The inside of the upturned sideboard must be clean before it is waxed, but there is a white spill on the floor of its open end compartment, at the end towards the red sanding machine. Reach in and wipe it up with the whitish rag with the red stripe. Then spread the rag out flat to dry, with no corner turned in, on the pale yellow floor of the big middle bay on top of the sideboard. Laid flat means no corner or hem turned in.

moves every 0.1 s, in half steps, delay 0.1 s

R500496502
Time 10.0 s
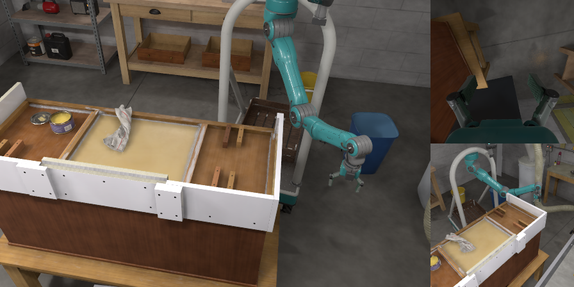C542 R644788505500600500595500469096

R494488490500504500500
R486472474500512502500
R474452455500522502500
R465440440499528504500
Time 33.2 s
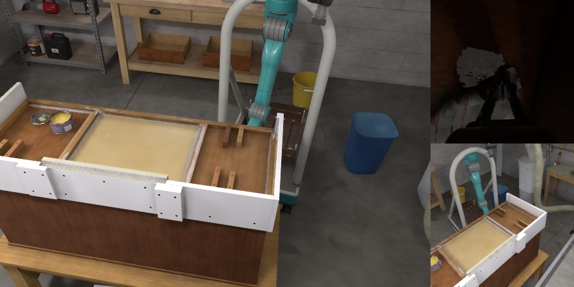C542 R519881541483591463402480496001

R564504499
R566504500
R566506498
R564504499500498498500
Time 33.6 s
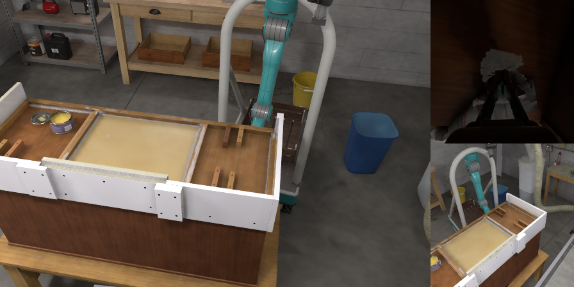C542 R531881540482591463402479496001

R537504507
R503504511
R475506517
R454504522
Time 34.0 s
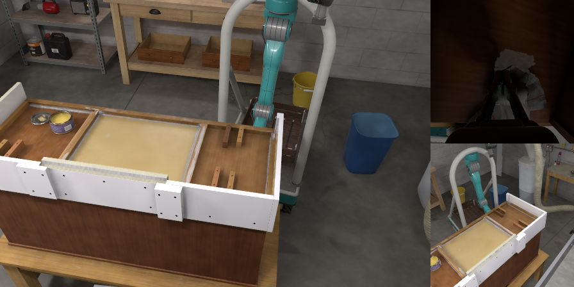C542 R536881541483591463402480495001

R443504523
R439504522
R440504520
R446504520
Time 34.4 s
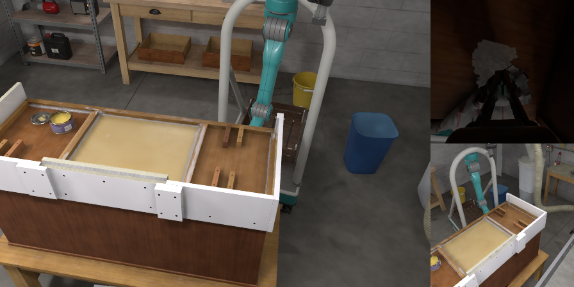C542 R524881545484591463402481495001

R480504516
R520504509
R549504504
R562504501
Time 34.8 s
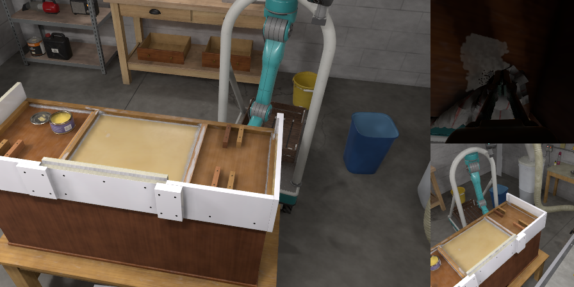C542 R522881547483591463402480495001

R566504500
R566504500
R553504503
R533504508
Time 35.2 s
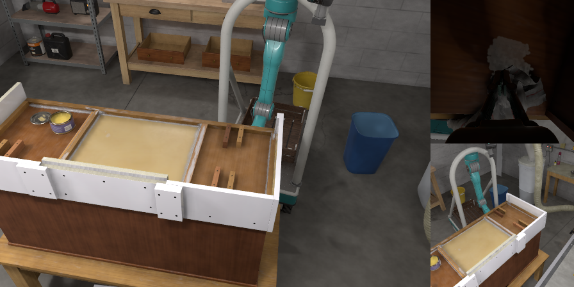C542 R535881547482591463402479495001

R497504514
R465504518
R445504522
R441504523
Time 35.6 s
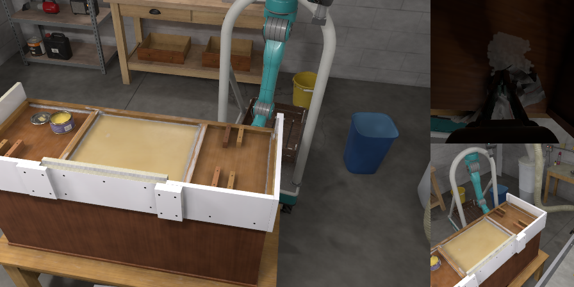C542 R532881549484591463402480495001

R441504521
R446504520
R478502515
R516502510
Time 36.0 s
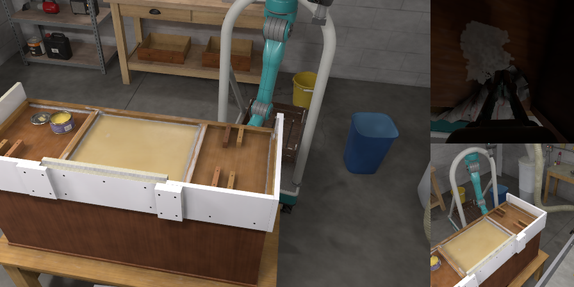C542 R520881553484591463402480495001

R546504505
R562504501
R566504500
R566504500
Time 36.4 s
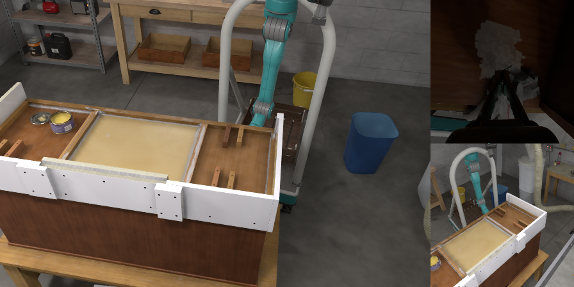C542 R529881553482591463402479495001

R562504499
R553504501
R534504502
hold
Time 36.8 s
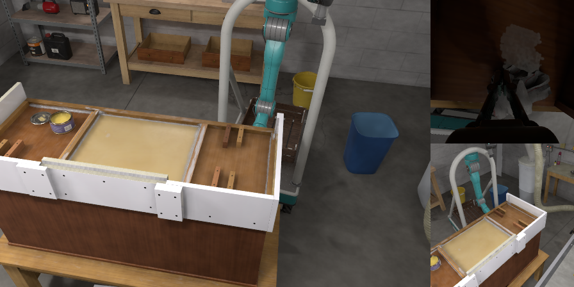C542 R540881553482591463402479495001

hold
hold
hold
R500484516
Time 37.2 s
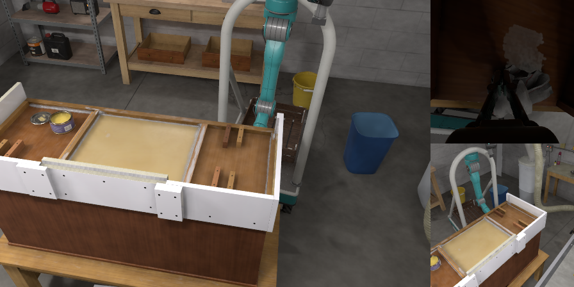C542 R541881553483591463402479495001

R500468535
R496448550
R492432560498502500500
R490426567
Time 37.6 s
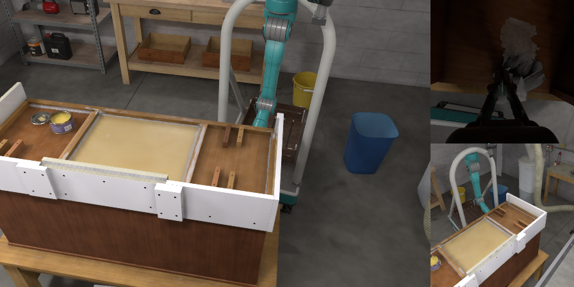C542 R540873561483591463402480495001

R487424569499502498500
R487424569495504497500
R487422569493506496500
R486418565493506496500
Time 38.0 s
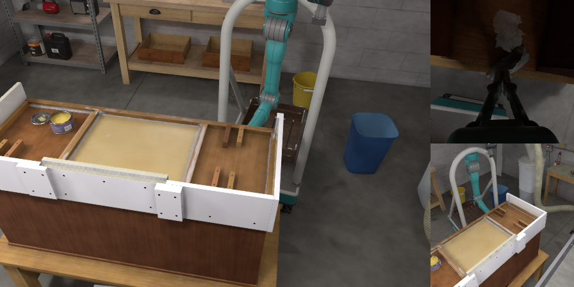C542 R538857576484590460402482499001

R484414556491506496500
R484414550489506495500
R483418543487508495500
R486434532489506495500
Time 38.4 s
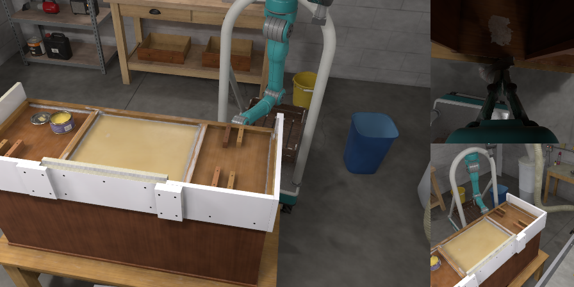C542 R534838588486588454401486504001

R491452520493504496500
R497474512
R499490506
hold
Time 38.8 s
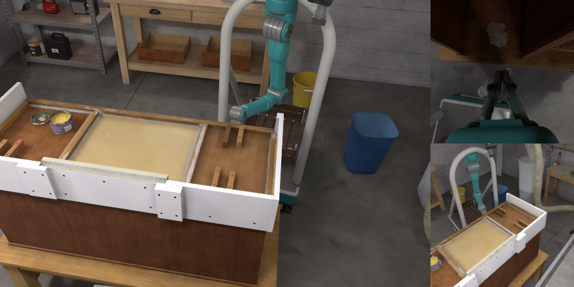C542 R532830592486586450401488507001

hold
hold
R492474500496500501500
R484450500492500500500
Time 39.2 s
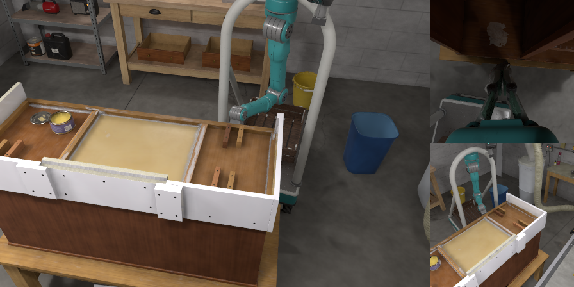C542 R532830592486586450401488507001

R475426502488500499500
R468410503486500499500
R465400502484498498500
R466398504484498500500
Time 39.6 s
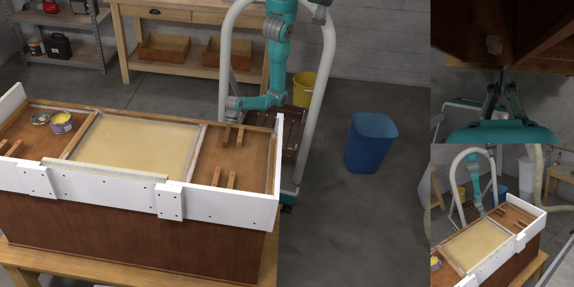C542 R526813592487580442401490508001

R466398504484498500500
R466398504484498500500
R466398504484496500500
R466398506484496500500
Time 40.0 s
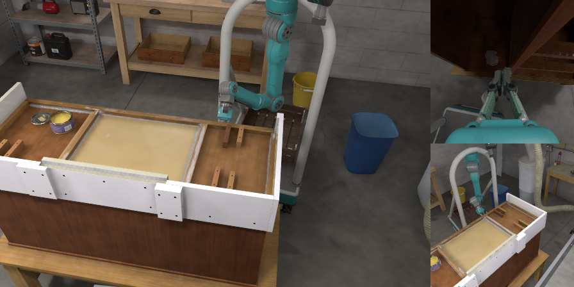C542 R519791592488573432401491508001

R466398506483496502500
R466398506483496502500
R466398506483496502500
R467398508483496502500
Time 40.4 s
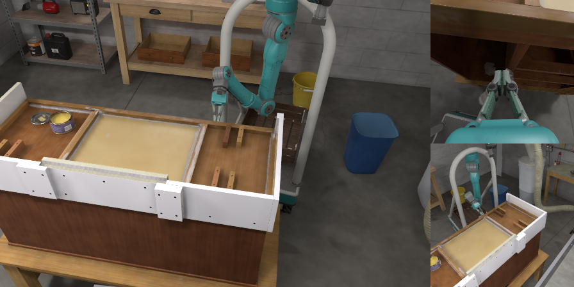C542 R511769594490563423401491506001

R469398509485496503500
R469398509485498503500
R471396509485498503500
R473396510485498503500
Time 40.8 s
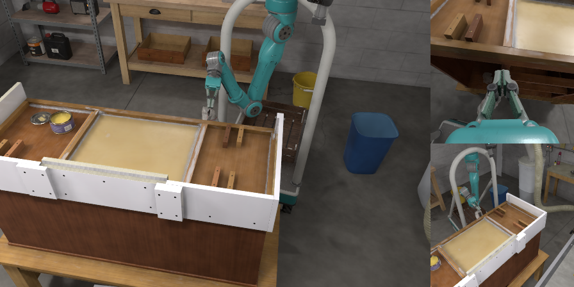C542 R504747595490554416401489505001

R474396512487498503500
R476396513486500505500
R478396515486502505500
R478396515486504505500
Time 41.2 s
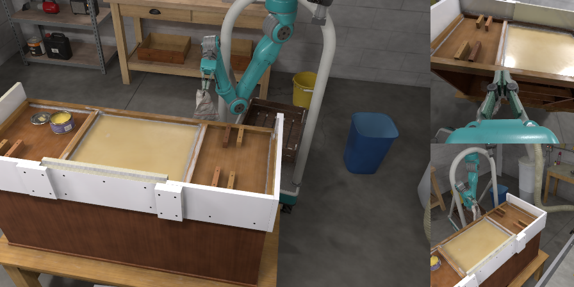C542 R498724598489545412401487505001

R480398516488504505500
R484404515489504503500
R488422514491506504500
R493444511493504502500
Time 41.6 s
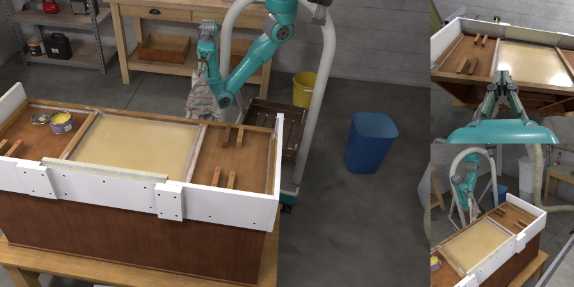C542 R494703601485538409402485510001

R499470506
R499490504498500501500
R501498502
hold
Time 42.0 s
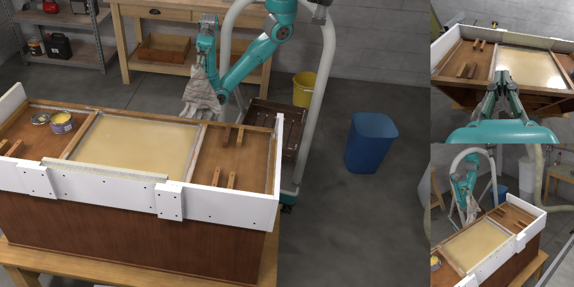C542 R493698602484535408402484511001

hold
hold
hold
R504498501
